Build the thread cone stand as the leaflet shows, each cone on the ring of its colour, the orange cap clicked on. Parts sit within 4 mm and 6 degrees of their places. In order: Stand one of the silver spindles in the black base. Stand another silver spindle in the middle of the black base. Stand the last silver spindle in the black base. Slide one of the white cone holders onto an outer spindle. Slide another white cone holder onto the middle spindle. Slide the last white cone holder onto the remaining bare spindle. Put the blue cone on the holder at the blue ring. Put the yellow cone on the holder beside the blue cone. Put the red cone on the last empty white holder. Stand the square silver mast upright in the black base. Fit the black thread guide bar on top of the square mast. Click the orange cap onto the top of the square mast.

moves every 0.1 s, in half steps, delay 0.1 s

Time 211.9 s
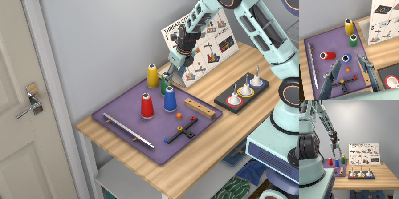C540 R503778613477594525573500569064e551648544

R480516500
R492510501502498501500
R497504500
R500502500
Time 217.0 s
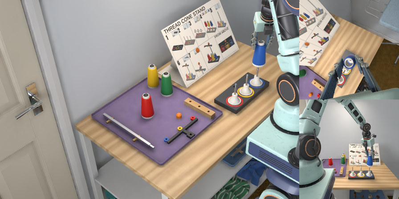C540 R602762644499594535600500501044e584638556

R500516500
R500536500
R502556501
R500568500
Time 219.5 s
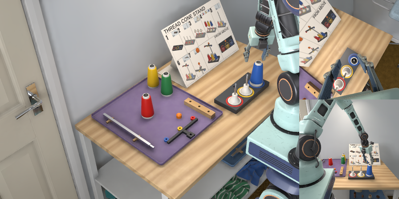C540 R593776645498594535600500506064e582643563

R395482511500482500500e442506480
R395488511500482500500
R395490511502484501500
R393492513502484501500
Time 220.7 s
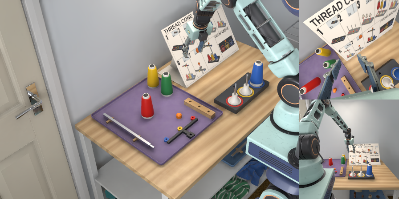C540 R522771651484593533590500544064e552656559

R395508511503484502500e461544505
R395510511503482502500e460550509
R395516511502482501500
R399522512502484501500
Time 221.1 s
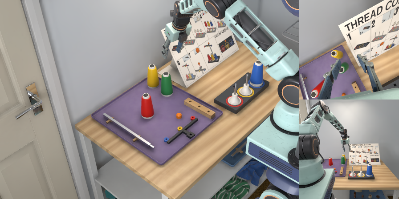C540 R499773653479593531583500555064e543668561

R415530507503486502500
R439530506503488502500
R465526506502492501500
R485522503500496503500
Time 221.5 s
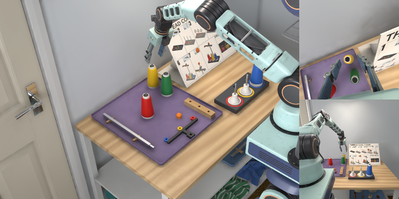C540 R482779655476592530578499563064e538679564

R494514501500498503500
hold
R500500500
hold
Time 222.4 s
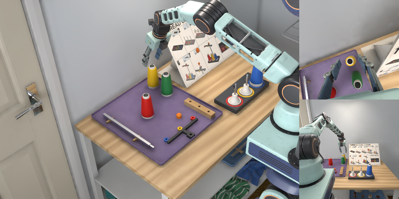C540 R481785655475592530576500564064e538681565

R499550502
R500544500
R501534498
R500516500
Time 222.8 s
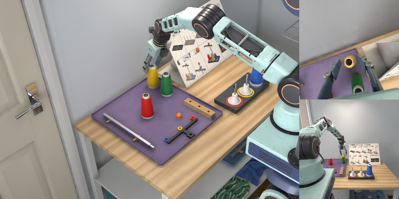C540 R481794655475592530576500565064e537687568

R500508500500500500474
R500504500
R501504498
hold
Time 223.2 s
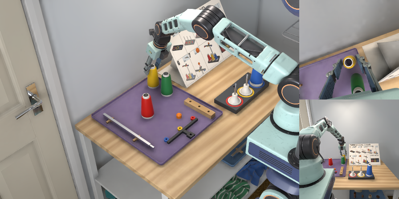C540 R481795655475592530576500565044e537688568

R500502500
hold
R500502500500500500493
R500498500500500500504
R500480500
R500454500500502500500
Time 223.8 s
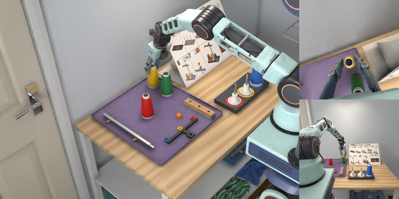C540 R481794655475592530576500565044e537687567

R506422499500506500500
R512404497500510500500
R526400493500512500500
R539404490500514500500e511432460
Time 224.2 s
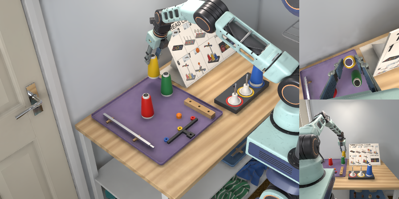C540 R484775654476592532580500560044e539674562

R554414486498514499500
R566424484500512497500
R579436481498512499500
R586444478500514500500
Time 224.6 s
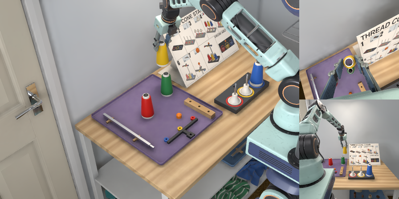C540 R498758651480592534586500551044e545658553

R590458477500512500500
R594468475498512499500
R598476476498512499500
R598482476498512499500
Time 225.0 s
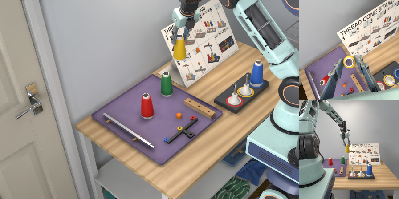C540 R519750646483592536590500543044e555645546

R601488475498514499500
R601494475498514499500
R601498475500512497500e536472477
R601502472498512499500e536474480
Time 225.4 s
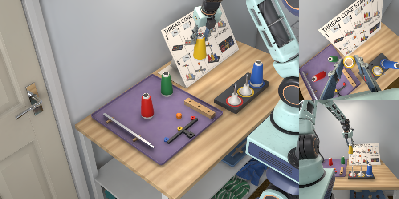C540 R541748640487592537594500534044e565637541

R598506473498512499500
R601510475500514500500
R595516476500514500500
R597520474498512499500
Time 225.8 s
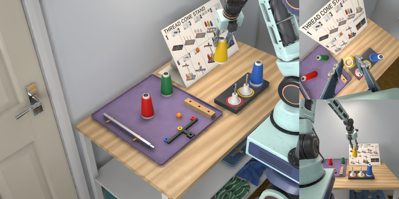C540 R563751635490592538597501524044e575632538

R597524474498512499500
R593528476498512499500
R576532481498510499500
R555532485500508500500
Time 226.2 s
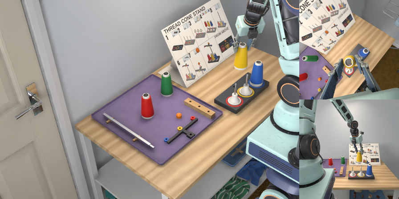C540 R583757630493592538599500516044e583631540

R529526492501506498500
R512520497
R501514498
R500506500
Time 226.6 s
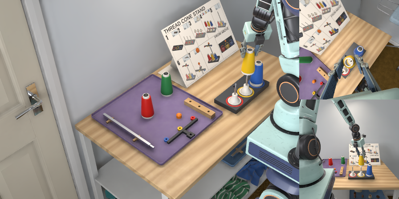C540 R587762629495592539599499513044e585631543

R500500500
R500500500
hold
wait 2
R498514499
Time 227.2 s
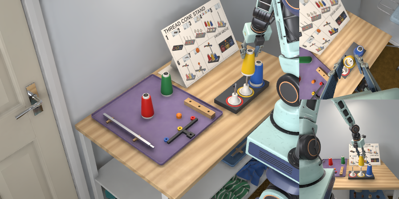C540 R587762629495592539599500513044e585632544

R498534499
R498556499
R498568499
R501572498
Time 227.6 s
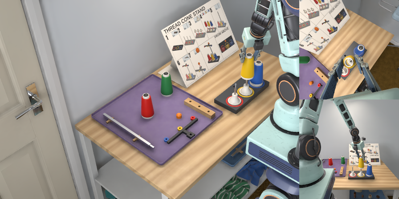C540 R587772629496592539599499513044e589635553

R501568498
R500556497
R497542500
R497526500
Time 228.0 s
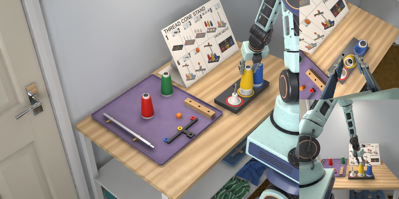C540 R587786628496592539599499513044e603642566

R500514500
R501506498
R498502499
hold
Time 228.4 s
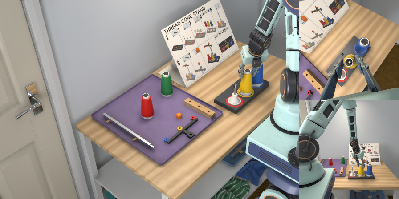C540 R587789629495592539599500513044e605644568

hold
R500500500500500500514
hold
R500498500
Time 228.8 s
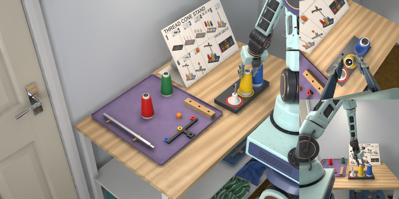C540 R587789629495592539599500513052e605644568

hold
hold
hold
R501480498
R498458499498498499506
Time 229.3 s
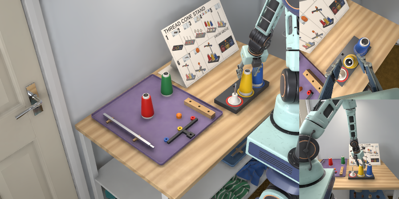C540 R587788628495592539599500513058e604642566

R478446495498494499500
R453444491500490500500
R433456485500486500500
R416476480500482500500
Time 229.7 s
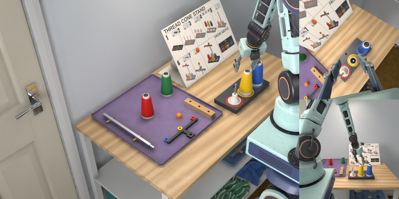C540 R580776627493592538598500519064e587636554

R404486480498480499500e446498468
R402492479498480499500e445502472
R402494479500480500500e449504475
R399494479500480500500e450506476
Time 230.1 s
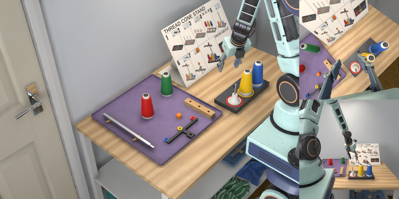C540 R559773622488592536594500533064e575636547

R401496478498480499500
R401498478500480500500
R402500479499480502500
R399500479499480502500
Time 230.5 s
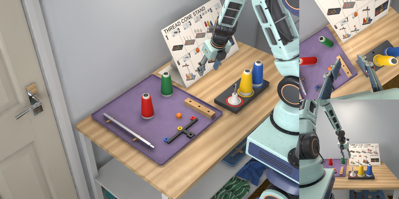C540 R537773617483593534588499547064e565638543

R402500479500480500500
R405502479500480500500
R401504478500480500500
R399506479499480502500
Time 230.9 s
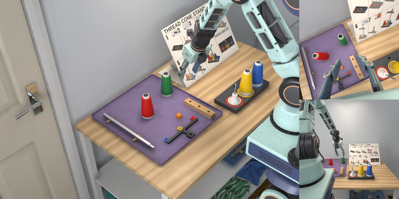C540 R516773612478593530580499560064e555642539

R401506478499478502500
R404508480500480500500
R402510479500480500500
R402514479499480502500
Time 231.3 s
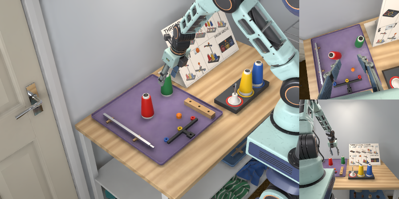C540 R494775607475593526570499572064e546649537

R417516483499482502500
R434518486500486500500e468530498
R457516489502490501500e477522500
R475514493500494503500e489514504
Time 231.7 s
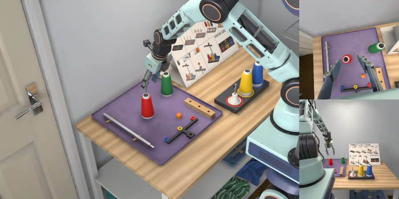C540 R477778603472594522560499580064e539656537

R490510500
R497506500500498500500
R500502500500498500500
hold
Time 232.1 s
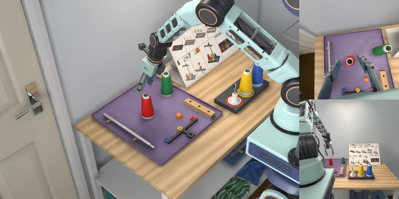C540 R474780603471593521558500581064e538657538

R502500501
hold
hold
R501514498
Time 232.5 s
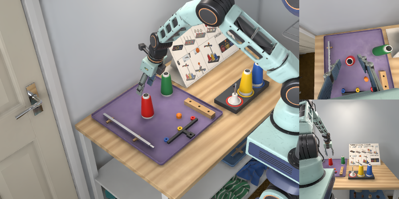C540 R475780603471593521558500581064e538657538

R500532497
R500548497
R498552499
R501546498
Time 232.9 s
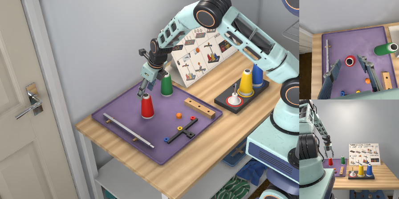C540 R475790602471593521558500581064e536661542

R500534500
R500518500
R500508500500500500474
R500504500
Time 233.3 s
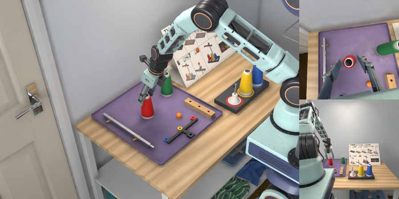C540 R475795602471593521559500581061e535664544

R500504500
hold
hold
R503480500
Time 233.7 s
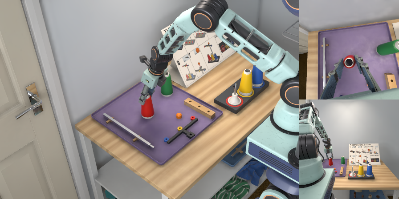C540 R475795602471593521559500581043e535664544

R510456500500502500495
R538438504502510501500
R571436507500516500500
R591444511500520500500
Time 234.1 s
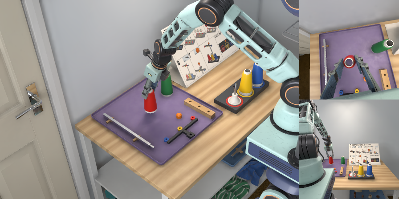C540 R483784603472593523564500577043e541654540

R598454511498520499500
R601458511498520499500
R603460512500520500500
R601464511500520500500
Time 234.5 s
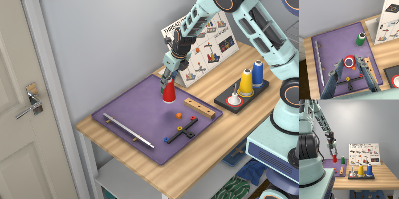C540 R505774606475593527574500567043e553643537

R603464512498520499500
R601466511498520499500
R601470511500520497500e540472478
R605470512500520497500e540474478
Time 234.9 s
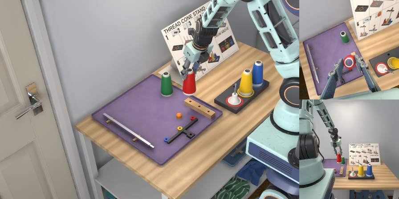C540 R528766608480593530584500554043e565635534

R602472509500518500500e545476482
R604474511500520500500e548478484
R605476512500520497500
R605480512500520497500
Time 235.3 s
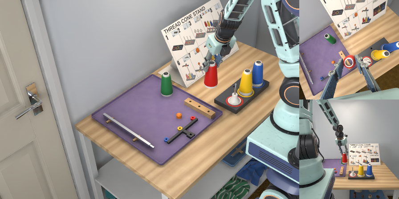C540 R551760611485593533591500542043e576630530

R603484512500520500500
R588492511500516500500
R566504506500512497500
R538514504500508497500
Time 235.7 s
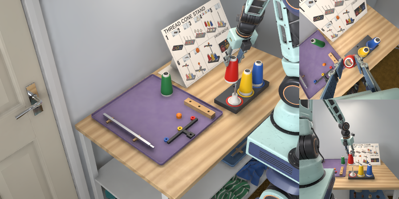C540 R570759613489593534595501530043e584628530

R515518504
R506512502500502500500
R501506498
hold
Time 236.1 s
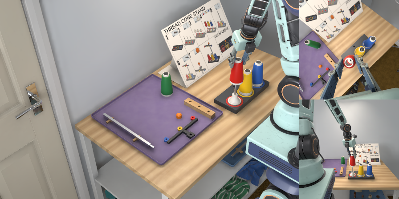C540 R572761613490593534596500528043e583629533

hold
R499500502
hold
hold
hold
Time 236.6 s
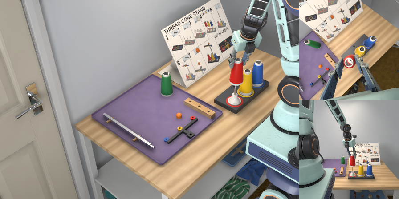C540 R572762613490593534596500528043e583629533

R500514500
R500534500
R499556502
R499564502
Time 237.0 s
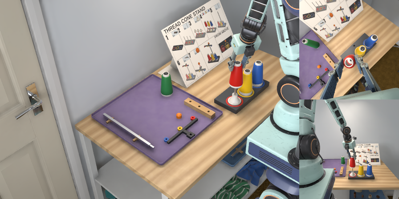C540 R572769614490593535596500528043e583631540

R501560498498500499500
R502548497
R500540497500498500500
R500538500
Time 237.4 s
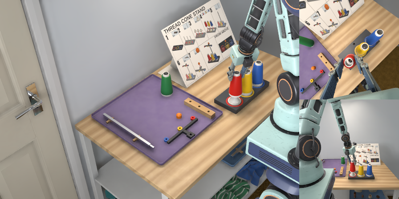C540 R572781613491594534596499528043e592636554

R497536500
R496530502
R497520500
R498510499
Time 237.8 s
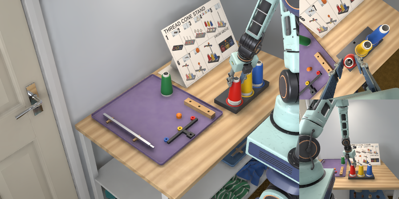C540 R572788613490594534596500528043e599641563

hold
R500500500
hold
hold
R500500500500500500515
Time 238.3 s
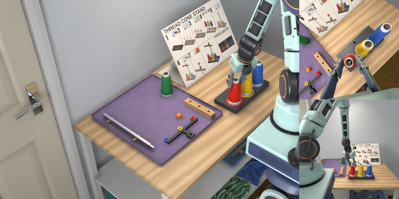C540 R572788614490594534596500528043e599641564

hold
R501498498
hold
hold
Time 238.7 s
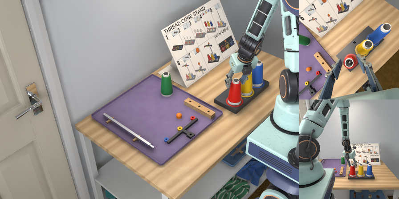C540 R572788613490594534596500528058e599641564

hold
R500478500
R498458499500500500474
R485458493
R475472490500498500500
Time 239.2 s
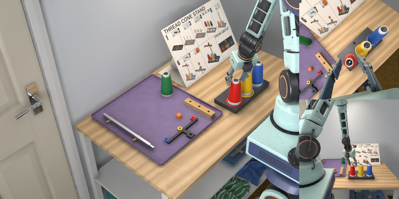C540 R572782613490593534596500529055e593636555

R469478491500496500500
R469478488500496500500
R446484481500494500500
R417498470498490499500
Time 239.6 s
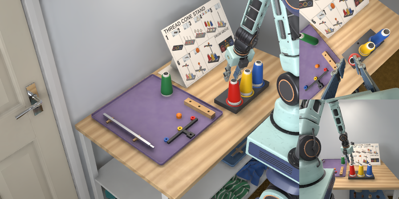C540 R564777611489593534595500531032e581634546

R402508466500488497500
R398510465501486498500
R399512464500486500500
R399514464498488499500
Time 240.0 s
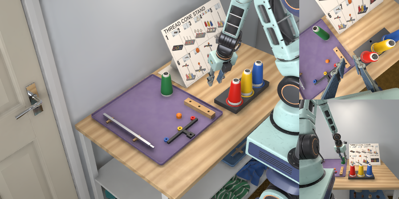C540 R543778603487594532592499540032e564637538

R398514465498488499500
R396516464499486502500
R400518465499486502500
R402518466500488500500
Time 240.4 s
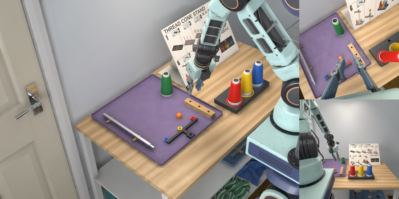C540 R520782595484594530587499549032e549644528

R399518464500488500500e442540451
R400520465499486502500e447542458
R401522468499486502500e451544462
R401522468502488501500e454546464
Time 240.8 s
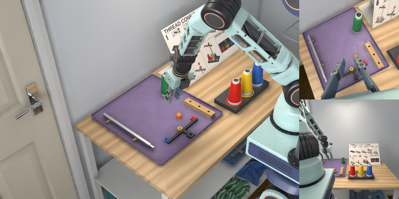C540 R498787587482594527582499557032e536653518

R400524465502488501500
R402526466499488502500
R404530467499488502500
R405532468500488500500
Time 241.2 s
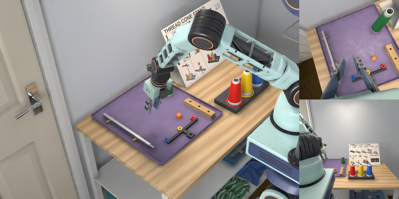C540 R476792579479595525577499564032e526665511

R415530472500488500500
R435528476500490503500
R457524487500494503500
R475518493499496502500
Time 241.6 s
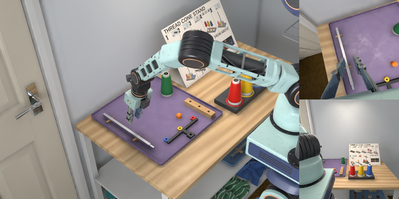C540 R459799573478595524571499570032e520676508

R488512496
R497506500
R500502500
hold
